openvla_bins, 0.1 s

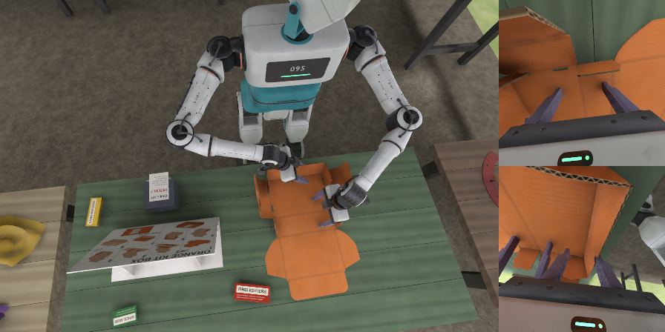R 224 32 1056, 59 27 76, -11 -91 40, 61. L 285 187 1042, -18 37 91, 15 93 -35, 99. Base. Camera 1053, 1 -35 -94

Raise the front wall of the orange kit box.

127 129 136 132 127 125 120 128 128 128 128 128 128 200 128 128 128
